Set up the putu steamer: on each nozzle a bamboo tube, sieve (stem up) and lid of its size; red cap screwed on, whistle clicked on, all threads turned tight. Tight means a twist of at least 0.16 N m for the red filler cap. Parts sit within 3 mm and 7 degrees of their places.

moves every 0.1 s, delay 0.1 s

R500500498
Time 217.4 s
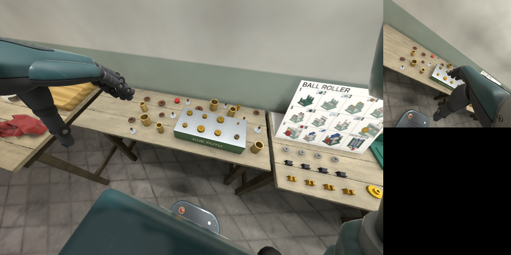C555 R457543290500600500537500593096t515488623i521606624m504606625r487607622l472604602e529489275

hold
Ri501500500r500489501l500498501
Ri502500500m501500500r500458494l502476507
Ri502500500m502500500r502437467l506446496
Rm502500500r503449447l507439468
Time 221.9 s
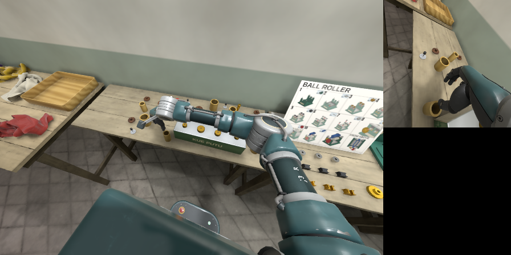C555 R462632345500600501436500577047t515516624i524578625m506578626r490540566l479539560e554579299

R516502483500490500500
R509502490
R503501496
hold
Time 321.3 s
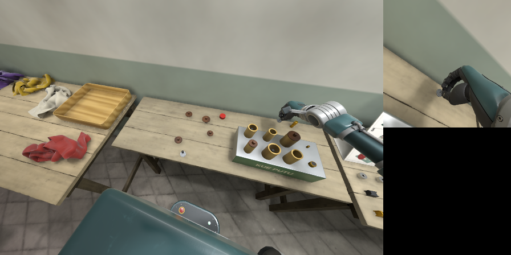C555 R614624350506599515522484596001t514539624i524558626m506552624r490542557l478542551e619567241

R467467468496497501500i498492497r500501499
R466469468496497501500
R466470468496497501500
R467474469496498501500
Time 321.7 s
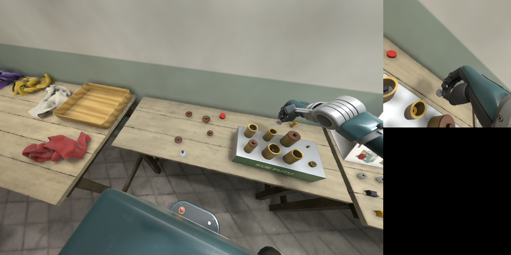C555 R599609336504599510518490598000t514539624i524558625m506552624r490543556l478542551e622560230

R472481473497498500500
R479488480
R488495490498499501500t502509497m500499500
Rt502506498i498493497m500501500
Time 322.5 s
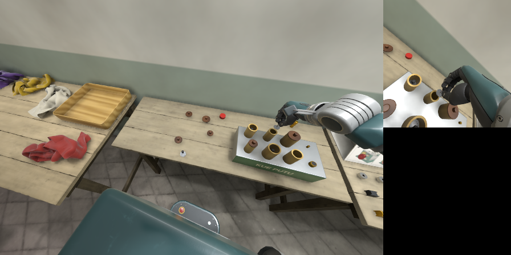C555 R591603328503600506516493598002t514539624i524558626m506553624r490543556l478542551e622558227

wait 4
R499500500
hold
hold
hold
R499505500498500502500
R500511500495500504500
R501514500495500504500e500500502
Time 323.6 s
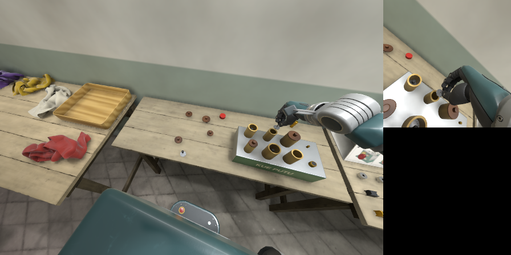C555 R591605328501600504517496599002t514539624i524558626m506553624r490543556l478542551e622559228

R499513500497500503500e500500501
R499511499
R498510499
R499510498503500500500
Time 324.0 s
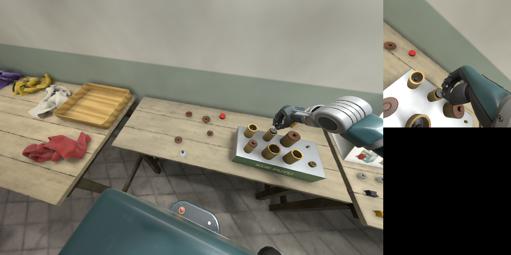C555 R591611328498600500517500599002t514539624i524558626m506553624r490543556l478542551e622559228

R499510497506500500500t501505499i499494498m500501501
R499510496507500500500t500502499i500498499m500500501
R498509496507500499500t500499500i500501500m500501500
R498505498t500499500i500502500m500501499
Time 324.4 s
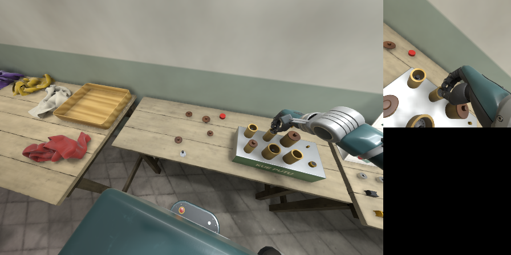C555 R591614327498600506517494598002t514539624i524558626m506553625r490543556l478542551e622561225

R498501499502500500500t500498500i499502500m500503499
Rt500497500i499502500m500503500
Rt501494500i500505500m500507501r500499501l500499501
Rt501492500i500505500m500509501r500497503l500500503
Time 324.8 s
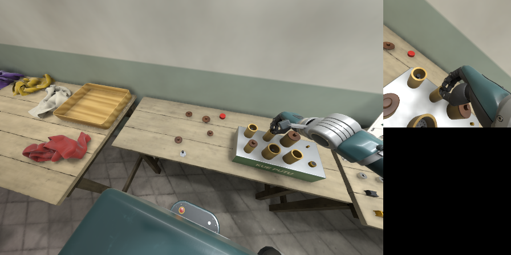C555 R591616327498599511517490598008t514536624i524562626m506556624r490543556l478542551e622562223

Ri500503500m500508501r500498506l500499504
Rt501494501r500499504l501497504
R499500500t501495500m501502500r500500503l501498505
R499499500r500500502
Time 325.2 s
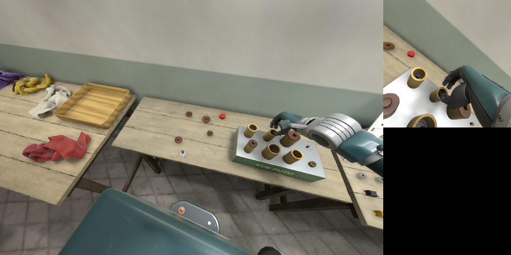C555 R591616327498599511517490598021t515530624i524566626m506564625r490540561l479540556e622561223

R494490499500499500500t501497500r500500502
R486479498500498500500t500497501m500501501r500500502l500500502
R470478496499496499500t500500501m500501500r500500502
R452486494499494499500t500501500r500500502
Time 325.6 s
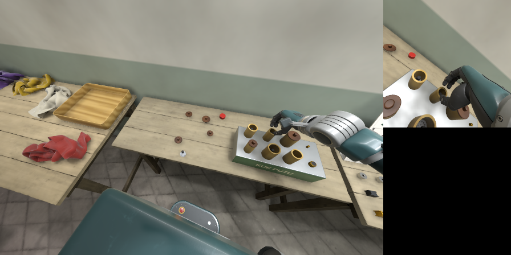C555 R588610327498599510515490598025t515526624i524566626m507565625r490540564l479539559e622560225

R441497494498492499500t500502500r500500502e497501527
R439504494498492499500
R440509494498492499500
R440512493499491500500
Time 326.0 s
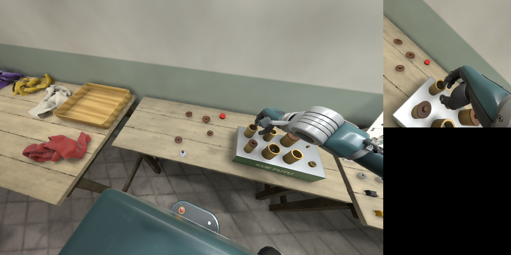C555 R568609325498600508505492600024t515527625i524565626m507566625r490540566l479539560e621561234

R441515493499491500500
R441516493498491499500e484515541
R441517493498491499500e480515543
R442518494498491499500e477517542
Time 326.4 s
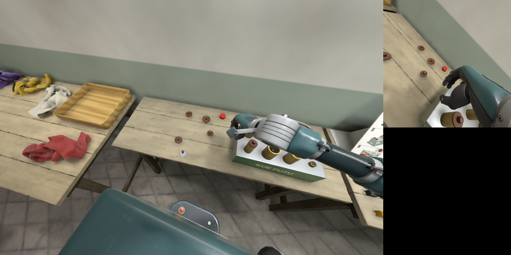C555 R544615322498600506493494600023t515527625i524565626m507566625r490540566l479539560e616568250

R443520493498491499500e472520541
R443521494498491499500e469521539
R443521494499492499500e465522537
R444523493499492500500e463522533
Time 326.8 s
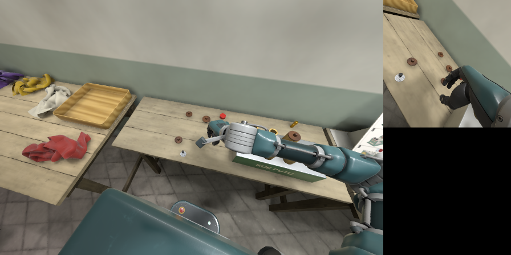C555 R521623320499600503480497598023t515527625i524565626m507566625r490540566l479539560e605575268

R445525494499492500500e461523529
R447527494499493499500e460523525
R456526495499494499500e465520518
R468523496499496500500e475516510
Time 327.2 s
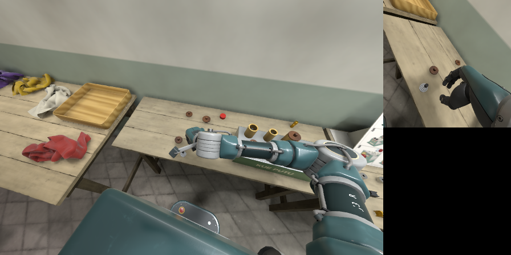C555 R498634318500600501469499595023t515527625i524565626m507566625r490540566l479539560e588585281

R483515498500497500500
R493506499
R498501499
hold
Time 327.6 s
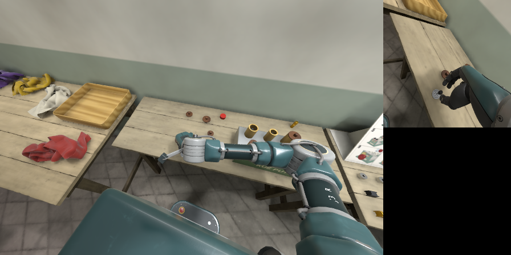C555 R490640317501600500465500594023t515527625i524565626m507566625r490540566l479539560e581589284

hold
hold
R499504498
R499509497500500501500t500503500i500495500m500498501
R499512497t500506500i500493500m500496501
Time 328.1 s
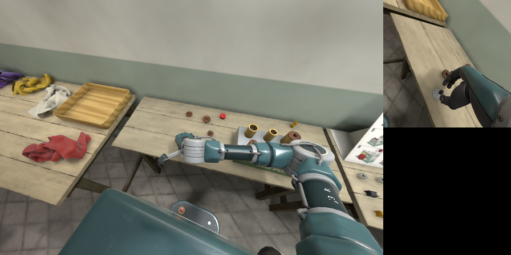C555 R490642316500600500465500594023t515528625i524565626m507566625r490540566l479539560e581590283

R500511498i500493499m500495500
R499508499t500505500i500493500m500494500
R499505500t500505500i500494500m500494500
Rt499505500i500494500m500494500
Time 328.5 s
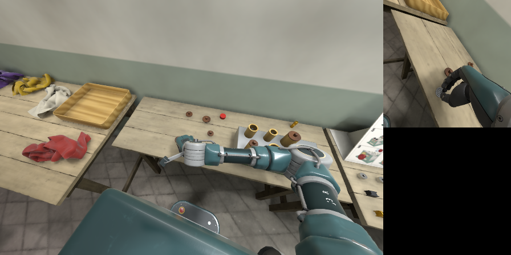C555 R490645316499600500465500594010t516534625i524557626m507560626r490540566l479539560e581592282

Rt499505499i500494499m500494499
Rt500503499i499497499m500498499
Rt501507498i499497499m499497498r500500499l500500499
R499498499t501512496i499496498m499495497r500500497l501500497
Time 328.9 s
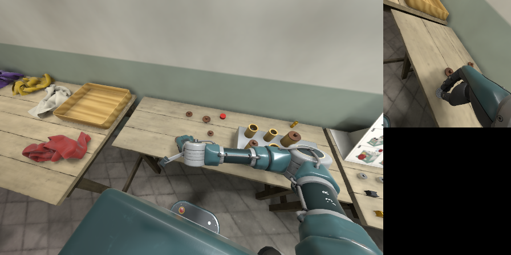C555 R490646316499600500465500594004t515536625i524552626m507557626r490540566l479539560e581592282

R503487499499502500500t501513496i499495498m499494497
R508475499499503500500i499495498m500493497r500500497
R521466498499504499500r500500497l500500497e518479499
R533463496499506499500m500492497e528474493
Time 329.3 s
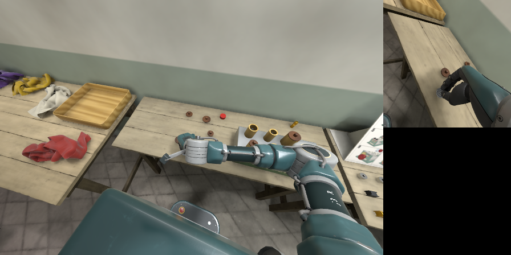C555 R494637315500600499468501595001t516538624i524551625m506557626r490540562l479539556e585588282

R542463495499507500500r500500497e535474484
R545467494498507500500r500500497l500501498e537475478
R547470494498508499500e538474474
R548472494498508499500e536475469
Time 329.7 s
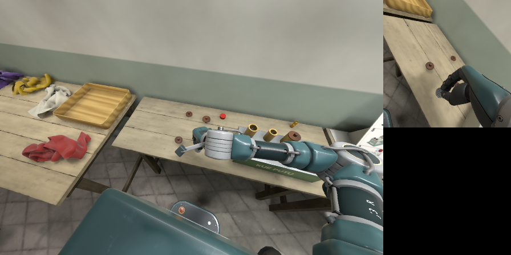C555 R510625313499600497477502597001t516538624i524551625m506557626r491540559l479540554e596580276

R548473494498508499500r499501498l500501498e535475465
R549475494497509499500e534475461
R550476495497509500500
R551478495498509500500m500492496r500502499l500501499
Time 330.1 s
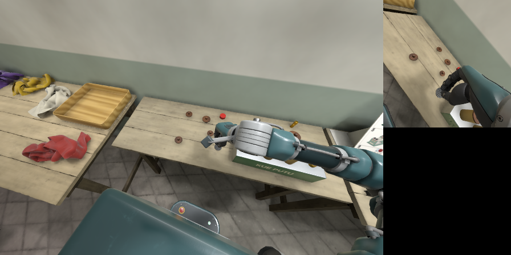C555 R531614311499600494489506599000t516538624i524551625m506557626r490541557l478541552e610570262

R552480494498509499500
R552481494498509499500
R552483494498509499500
R553485494498509499500
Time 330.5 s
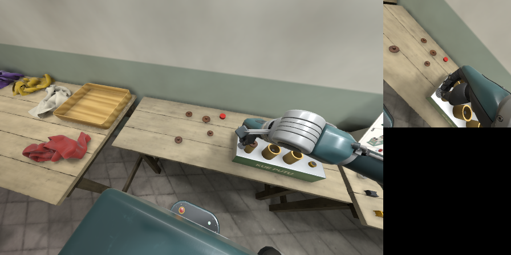C555 R553606308498600492502508600001t516538624i524551625m507557626r490542556l478542551e619562242

R554487494498508500500
R555489494498508500500e505486453
R555492494498508499500
R555496494498508499500
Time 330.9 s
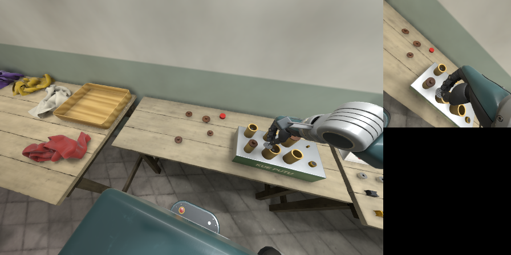C555 R576600306497599489514511598001t516538624i524551625m507557626r490542556l478542551e623556223

R554500494498508499500
R553504493498507499500
R544507494499505499500
R532508496499504500500
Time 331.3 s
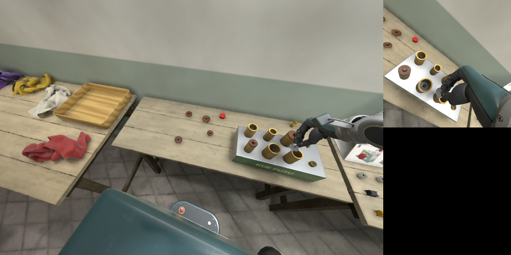C555 R598601303497599487524514596001t516538624i524551625m507557626r490542556l478542551e622554210

R516505498
R505501499500501499500
hold
hold
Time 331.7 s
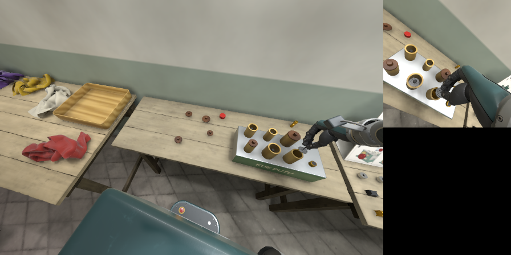C555 R605603302497599486527514595001t516538624i524551625m507557626r490542556l478542551e621554206

hold
R499506499t500511496i499498499m499492496
R499512499
R499514498
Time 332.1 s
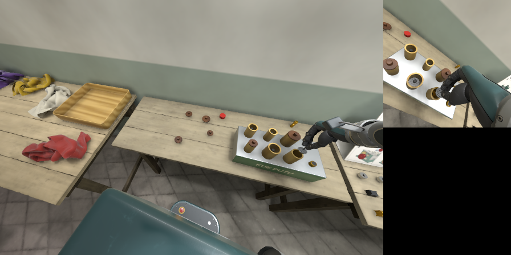C555 R605605302497599486527514595000t516538624i524551625m506557626r490542556l478542551e621555206

R499513498
R499512499
R499512499501500500500
R498511499504500499500
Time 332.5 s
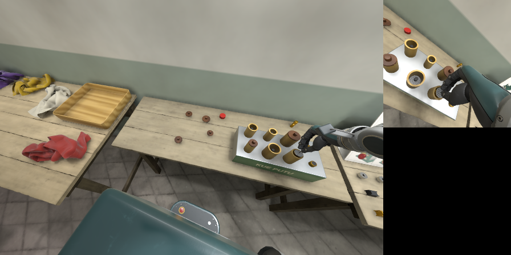C555 R605610302497599486527514595000t516539624i524552625m506557626r490542556l478542551e621555206

R498510497506500497500t499507498m500493497
R497510496508500496500t500502499i500499500m500498499
R497508496508500497500t500499500i500501500m500501500
R497505497505500498500t500499500i500502500m500501500
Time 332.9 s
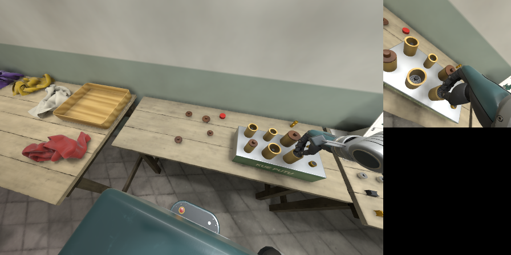C555 R605614301501600495527505596002t516538624i524552625m506557626r490542556l478542551e621556202

Rt500499500i500503500m500502500
Rt500498500i500503500m500502500
Rt500494500i501508500m500505499r500499501l500499501
Rt500492500i500511500m500507499r500497503l500500503
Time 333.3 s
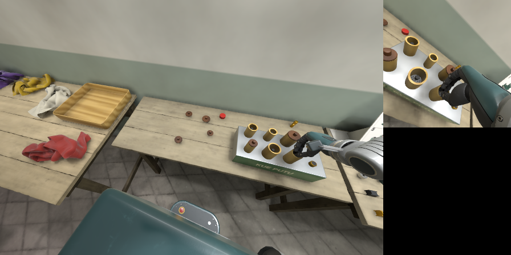C555 R604615301502600498527502596007t516536624i524555625m506560626r490542556l478542551e620555200

Rm500505499r500498506l500499504
Rt499497500m500502500l501497504
R498498500r500500503l501498505
R494488502500499500500i499500500r500500502
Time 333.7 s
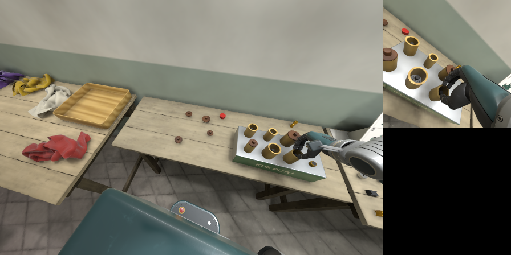C555 R604615301502600498527502596022t515529624i524565625m506566625r490540562l478540556e620555200

R488477506500497500500t500498500i499502500m500501500r500500502
R474474514501495500500r500500502l500500502
R460479522501494500500r500500502e506502532
R451488527500493500500m500501500r500500502
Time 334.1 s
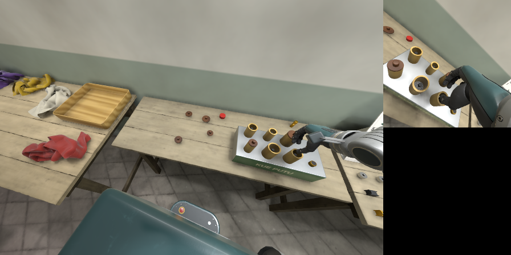C555 R595607307502600499522501598025t515527624i523567625m506566625r490540564l478539559e622556208

R449495528500492500500
R449501527500492501500
R450505527500491501500
R450510527500491500500
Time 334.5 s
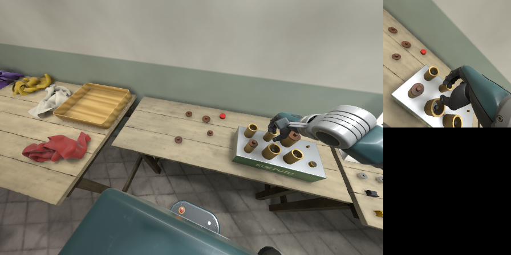C555 R575606318501600499510501600026t515527624i523567625m506567625r490540566l478539560e622560229

R451514526501491500500e490512548
R452518526501491500500e487513546
R453521525501491501500e484516543
R455526525500491501500e481517542
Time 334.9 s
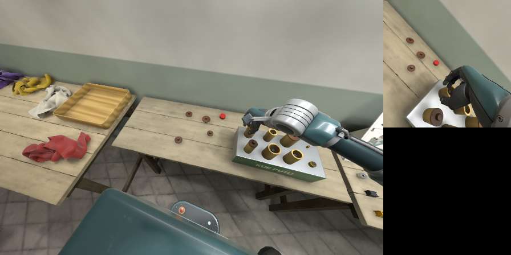C555 R558613328501600499498501600026t515527624i523567625m506567625r490540566l478539560e619564244

R457528524501492501500
R459531523501492500500
R460534521501492500500
R463538520501492500500
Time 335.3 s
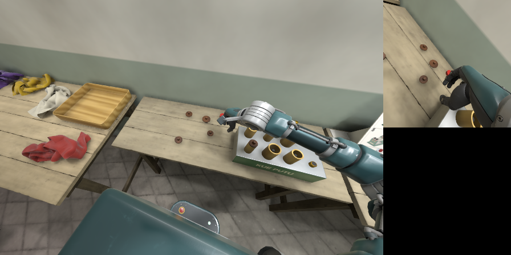C555 R539627339501600499485501599026t515527624i523567625m506567625r490540566l478539560e607574264

R466539518501493501500
R473535514501495501500
R481527510501496500500e485513511
R490515505
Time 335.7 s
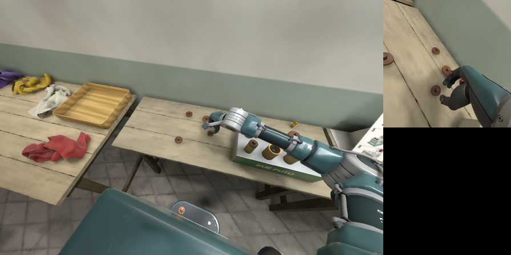C555 R529640345500600500477500597026t515527624i523567625m506567625r490540566l478539560e600582270

R496505501
hold
hold
hold
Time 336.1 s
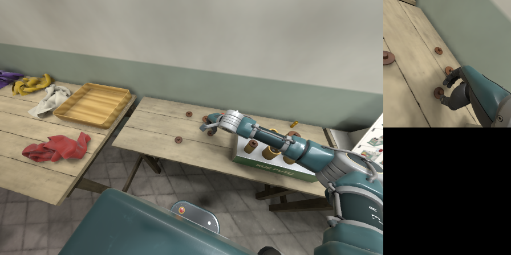C555 R527643346500600500476500597026t515527624i523567625m506567625r490540566l478539560e598583272

hold
R499505499
R498510497500499500500t500503500i500498500m500497500
R498512497t500505500i500496500m500495500
R499509499m500495500
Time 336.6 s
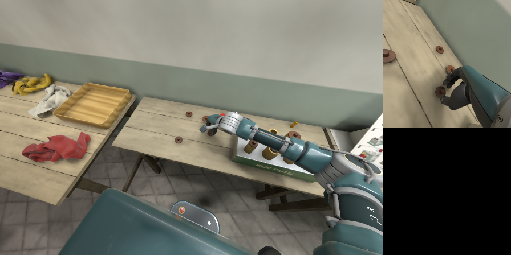C555 R527645346500600500475500597023t515528624i523566625m506566625r490540566l478539560e598584271

R499507500t500504500i500496500m500495500
R499504500t500504500i500496500m500495500
R499502499t500504500i500496500m500495500
R499500499t500504500i500496500m500495500
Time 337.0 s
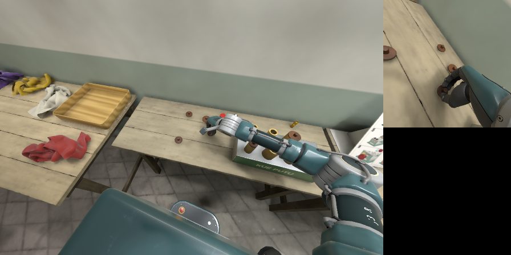C555 R527648346500600500475500597012t515533624i523561625m506559625r490540566l478539560e597586271

Rt500504500i500496500m500494500
Rt500499500i500495500m500499500
R499497500t500502499i500499500m500498499
R500486499500502500500t500508498i500499499m500497498r500500499l501500499
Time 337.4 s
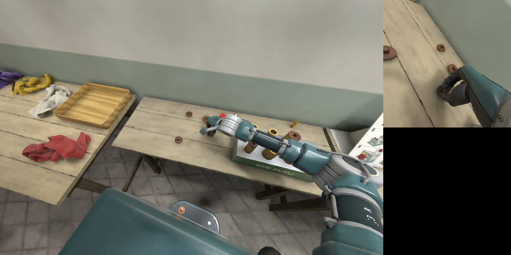C555 R527648346500600500475500597008t515534625i524557626m506556626r490540566l478539560e597586271

R503471498500503500500t501513496i499498498m500495497r500500497l501500497
R512458495500505500500t501509497m500496498e514477497
R522452493500507500500t500507498i499496499r500500497l501500497
R531452490500508500500t500507498i499495499r500500497l501500497
